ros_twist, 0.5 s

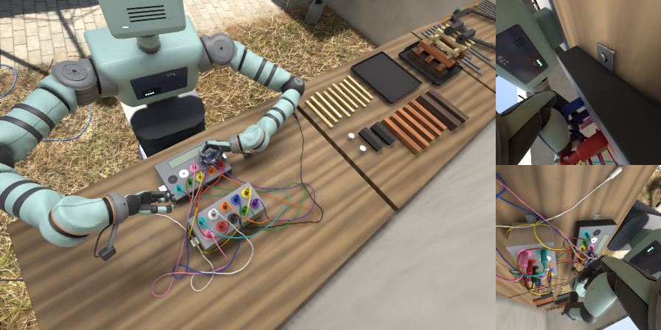R 593 -110 1028, 41 91 -9, -68 24 -69, 10, tips 14 23 90, 15 56 91, 6 36 62. L 445 13 879, 38 -85 -36, 91 41 -1, 0, tips 8 -36 85, 16 -42 93, 6 -38 53. Base. Camera 796 -108 1584, -35 33 -88, 47 87 14

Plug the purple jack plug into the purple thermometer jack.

right_twist: {linear: {x: -0.001, y: 0.000, z: 0.001}, angular: {x: 0.00, y: 0.00, z: 0.00}}
right_gripper: {position: 0.011}
right_thumb: {thumb_x: 0.000, thumb_y: 0.000, thumb_z: 0.000}
right_index: {index_x: 0.000, index_y: 0.000, index_z: 0.000}
right_middle: {middle_x: 0.000, middle_y: 0.000, middle_z: 0.000}
left_twist: {linear: {x: 0.000, y: -0.001, z: -0.002}, angular: {x: 0.00, y: 0.00, z: 0.00}}
left_gripper: {position: 0.000}
left_thumb: {thumb_x: 0.001, thumb_y: -0.005, thumb_z: 0.000}
left_index: {index_x: 0.001, index_y: 0.004, index_z: -0.005}
left_middle: {middle_x: 0.000, middle_y: 0.000, middle_z: 0.000}
cmd_vel: {linear: {x: 0.000, y: 0.000}, angular: {z: 0.000}}
